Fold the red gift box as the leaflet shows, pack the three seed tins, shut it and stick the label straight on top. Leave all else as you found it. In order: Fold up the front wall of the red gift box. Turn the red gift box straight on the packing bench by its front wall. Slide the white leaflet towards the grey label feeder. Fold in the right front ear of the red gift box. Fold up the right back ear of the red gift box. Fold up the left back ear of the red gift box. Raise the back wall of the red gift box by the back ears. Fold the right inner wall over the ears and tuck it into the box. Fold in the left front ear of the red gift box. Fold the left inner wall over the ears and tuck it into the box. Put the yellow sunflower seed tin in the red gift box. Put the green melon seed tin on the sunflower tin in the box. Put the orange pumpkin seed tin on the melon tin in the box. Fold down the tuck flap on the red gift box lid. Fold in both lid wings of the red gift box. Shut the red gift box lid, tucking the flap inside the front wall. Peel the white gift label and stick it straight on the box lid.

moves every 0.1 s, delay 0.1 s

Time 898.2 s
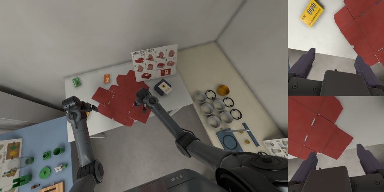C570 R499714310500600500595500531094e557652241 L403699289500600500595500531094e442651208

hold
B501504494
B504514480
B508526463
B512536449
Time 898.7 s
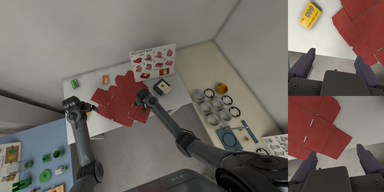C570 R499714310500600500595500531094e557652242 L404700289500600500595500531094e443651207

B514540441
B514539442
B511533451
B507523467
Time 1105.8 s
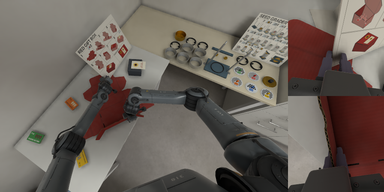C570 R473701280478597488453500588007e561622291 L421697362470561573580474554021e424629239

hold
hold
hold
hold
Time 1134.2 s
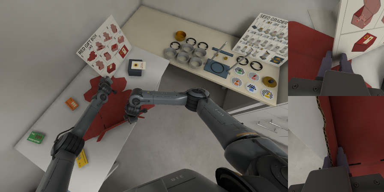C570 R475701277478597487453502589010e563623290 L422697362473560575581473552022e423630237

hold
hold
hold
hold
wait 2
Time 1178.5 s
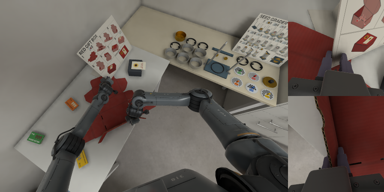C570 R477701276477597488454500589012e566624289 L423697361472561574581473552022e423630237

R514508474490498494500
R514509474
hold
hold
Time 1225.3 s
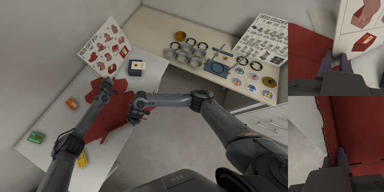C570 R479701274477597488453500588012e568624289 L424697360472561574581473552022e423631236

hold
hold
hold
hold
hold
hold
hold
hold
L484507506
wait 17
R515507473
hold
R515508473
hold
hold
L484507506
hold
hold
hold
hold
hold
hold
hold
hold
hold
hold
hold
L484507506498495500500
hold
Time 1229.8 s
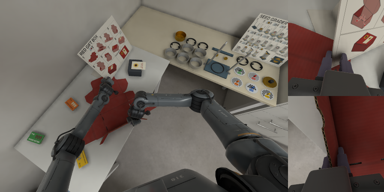C570 R479702274477597488453500588012e568624289 L424697360472561574581473552022e423631236

hold
hold
hold
hold
hold
hold
hold
hold
hold
hold
hold
hold
R515507473
hold
R515508473
L484507506
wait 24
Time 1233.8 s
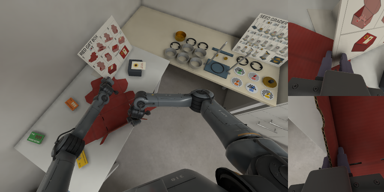C570 R480701274477597488453500588012e569624289 L425697360472561574581473552022e423631236

hold
R515507473
hold
hold
R515508473
hold
hold
hold
hold
hold
hold
L484507506
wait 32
R515508473491498495500
hold
R515507473490498494500
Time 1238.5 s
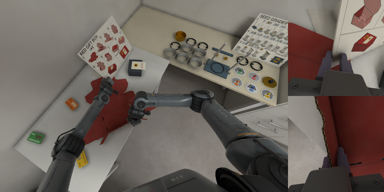C570 R480702274477597488453499588012e569624289 L425697360472561574581473552022e423631236

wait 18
L484507506
hold
hold
hold
hold
hold
hold
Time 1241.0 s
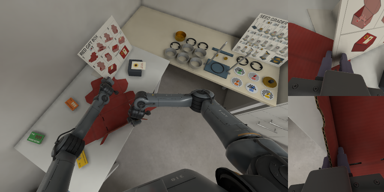C570 R480701274477597488452500588012e569624289 L425697360472561574581473552022e423631236

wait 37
R515508474
hold
hold
hold
hold
hold
R515507473
hold
hold
hold
hold
hold
hold
hold
hold
hold
hold
hold
hold
hold
hold
hold
hold
L483507506
hold
hold
hold
hold
hold
hold
hold
hold
hold
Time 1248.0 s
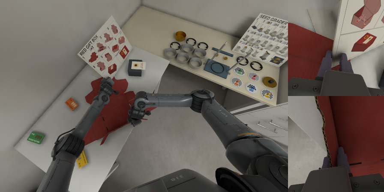C570 R480702274477597488452500588012e569624289 L425697360472561574581473552022e423631236

hold
hold
hold
hold
hold
hold
hold
hold
hold
hold
hold
hold
hold
hold
hold
L483507506
hold
hold
hold
hold
hold
hold
hold
hold
hold
hold
hold
R515507473
hold
hold
hold
hold
hold
hold
R515508474
hold
L483507506
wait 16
R515507473
hold
L483507506
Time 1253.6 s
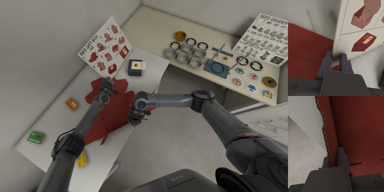C570 R480701274477596488452499588012e569624289 L425697360473561574581473552022e423631236

hold
hold
hold
hold
hold
hold
hold
hold
hold
hold
hold
hold
hold
R515508474
hold
hold
hold
hold
L483507506
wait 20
L483507506
hold
hold
hold
hold
hold
hold
hold
R515507473
hold
R515508474
hold
hold
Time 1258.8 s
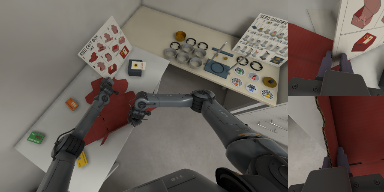C570 R480701273477596488452499588012e570624289 L425697360473561574581473552022e423631236

hold
hold
hold
hold
hold
hold
hold
L483507506
hold
hold
hold
hold
hold
hold
hold
hold
hold
hold
R515507474
hold
hold
hold
R515508474
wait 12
L483507506
hold
hold
hold
hold
hold
hold
R515508473
hold
hold
hold
hold
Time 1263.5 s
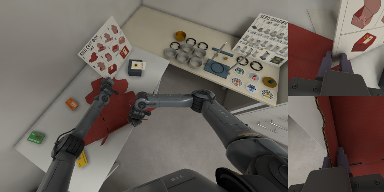C570 R481701273477596488452499588012e570625289 L425697360473561574581473552022e423631236

hold
hold
hold
R515507474
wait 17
R515508474
hold
hold
hold
L483507506
hold
hold
hold
hold
hold
hold
hold
hold
hold
hold
hold
hold
R515507474
hold
hold
hold
R515508474
hold
hold
hold
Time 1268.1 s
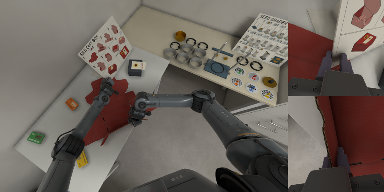C570 R481701273477596488452500588012e570625289 L425697360473561574581473552022e423631236

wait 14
R515508474
hold
hold
hold
R515507474
hold
hold
hold
hold
hold
hold
hold
hold
R515508473
hold
hold
R515508474490498494500
hold
hold
hold
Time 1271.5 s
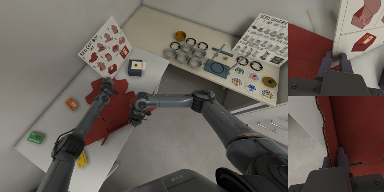C570 R481702273477596488452500588012e570625289 L425697360473561574581473552022e423631236

hold
hold
hold
hold
R515507474
hold
hold
hold
hold
hold
hold
hold
hold
hold
R515508473
hold
hold
hold
hold
L483507506
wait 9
R516507474
hold
hold
hold
hold
hold
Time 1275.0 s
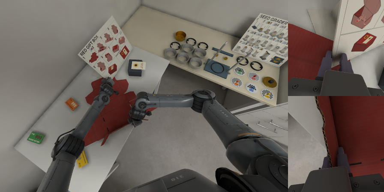C570 R481701273477596488452500588012e570625289 L426697360473561574581473552022e423631236

hold
hold
hold
hold
R515508473
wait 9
L482507506498494501500
hold
L482507506499495501497
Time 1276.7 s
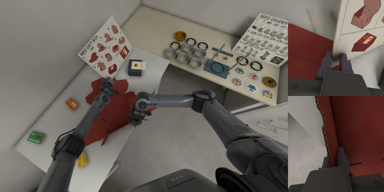C570 R481701273477596488452499588012e570625289 L426697359472561574580473553022e423631236

hold
L482507506498495501497
L482507506498495501497
hold
hold
hold
L482507506498495501497
L482507506498495501497
hold
hold
hold
L482507506498495501508
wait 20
R516507474
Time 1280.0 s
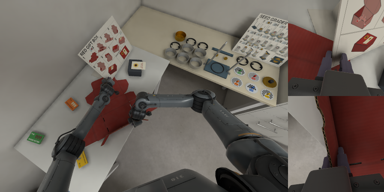C570 R481701273477596488452500588012e570625289 L426697359472561574580473553022e423631236

hold
hold
hold
hold
R515508473
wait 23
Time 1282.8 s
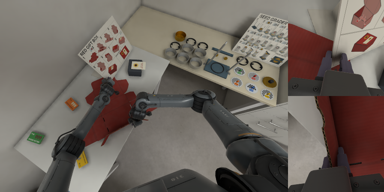C570 R482701273477596488452500588012e571625289 L426697359471561574580473553022e423631236

hold
hold
hold
hold
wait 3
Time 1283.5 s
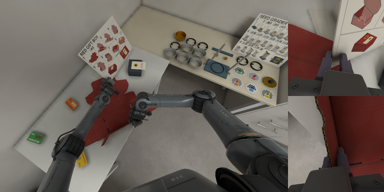C570 R482702273477596488452500588012e571625289 L426697359472561574580473553022e423631236

hold
hold
hold
R514507473
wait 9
L483507507
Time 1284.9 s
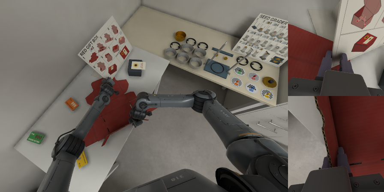C570 R482702273477596487452500588012e571625289 L426697359471561574580473553022e423631236

hold
R509506483
hold
L500505497498500500510
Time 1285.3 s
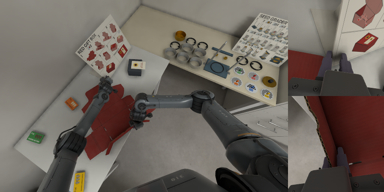C570 R485702267482596480448508585010e569625289 L421698362468561573579474556021e425630239

L500503497499500500500
L500502498
hold
hold
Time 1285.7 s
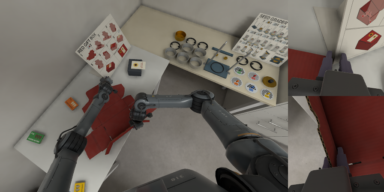C570 R485702267482596479448509585010e569625289 L421699361468562572578474557020e425630239

L501500500500500500489
hold
hold
hold
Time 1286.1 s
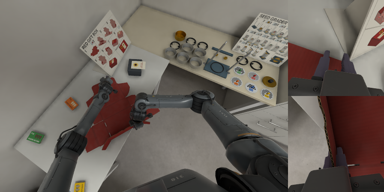C570 R485702266482596479450509586007e570625289 L421699361468562572578475557031e425630239

hold
hold
hold
hold
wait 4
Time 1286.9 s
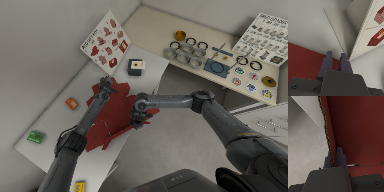C570 R485702266482596479450509586007e570625289 L421699361468562572578474557020e425630239

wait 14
R503505499
hold
hold
hold
hold
hold
hold
hold
L501500499
L501501499
L501501499
hold
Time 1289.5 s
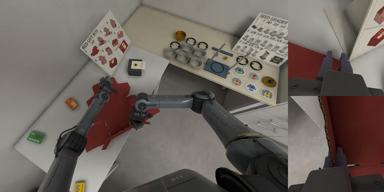C570 R485702266481596479451509586007e570625288 L421699361468562572578475557020e425630239

hold
hold
R503503498503500500500 L503490493500500500506
R504501497505499501500 L506479487499499500510
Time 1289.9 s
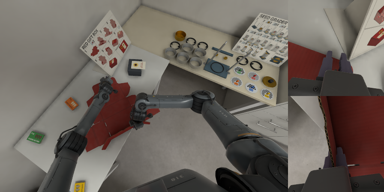C570 R485702266481596480451509586007e570625288 L421699361468562572578475557020e425630239

R506500498504497501500 L505478484499500500500
R506499502503495500500 L504481486e480500485
R505499508502494500500 L502485486500501499500
R505500512501492500500 L500487485501502499500
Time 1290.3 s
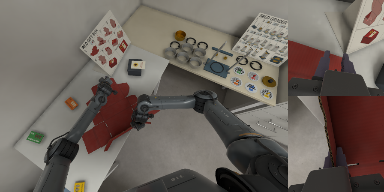C570 R487702267480597484446503584007e572625289 L424689354468562572578475557030e417631232

R507500515501491500500 L500490484501502500500
R507500517501490500500 L500491483501502500500
R506500520500490499500 L500490483501503499500
R504501522500490499500 L499490482500503499500
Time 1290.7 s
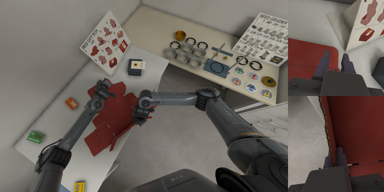C570 R490702274482597482434502575007e574622291 L424684347471561574580473554030e410632224

R503501523501489499500 L500489482501503499500
R504501523501489500500 L501489482501503499500
R504500524501489499500 L500489481501503500500e484495483
R503500524501489499500e491483511 L500489481501503500500e484494484
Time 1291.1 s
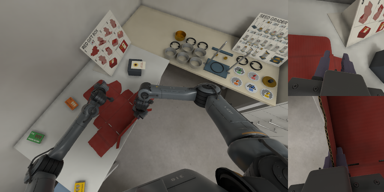C570 R491702284485597479423502563007e572618294 L424680339476561575582472550030e403632216

R502501525501489499500e489480513 L499489482501503499500
R503501524500489500523e490484510 L500490483
R502501514500493500500 L501494489500501500500
R501499504500498501527 L500498497500501500500
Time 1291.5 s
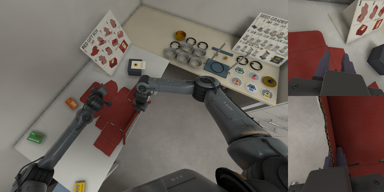C570 R492702294489597477413502549007e568611298 L424675331478560577584471546030e397630208

R499485497500500506500
R499467494499500512526
R501458493499500514500
R501457493499500514503
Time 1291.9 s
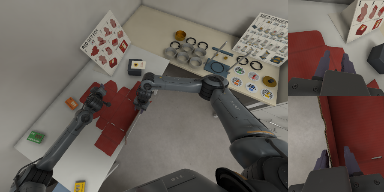C570 R492695293480595476413494549037e575609299 L424674331479560577584471546030e397629207

R500457492500499514500
R501460492500499514500
R501475495
R501492498500500503500
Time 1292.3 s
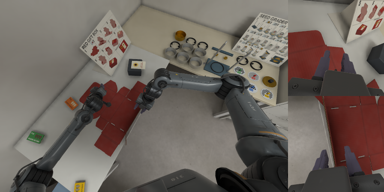C570 R493675290460588476416475548040e592606298 L424675331479560577584471546030e396629207

R498499499
hold
hold
hold
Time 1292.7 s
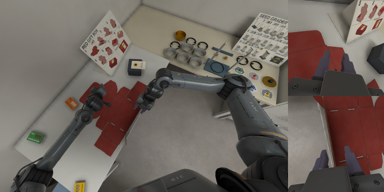C570 R492674289459588476416474548040e593605298 L424675331479560577584471546030e396629207

R500500501
L500500501
hold
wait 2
B500500499
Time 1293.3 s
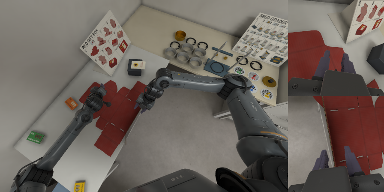C570 R492674289459588476416474548040e593605298 L424675331479560577584471546030e397629208

B503497490
B507493477
B509491470
B507492476
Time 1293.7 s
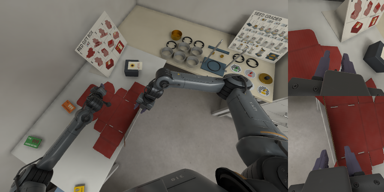C570 R492674289459588476416474548040e592605298 L424675331479560577584471546030e396629206

B504496487
B504496486
B507493476
B509492473
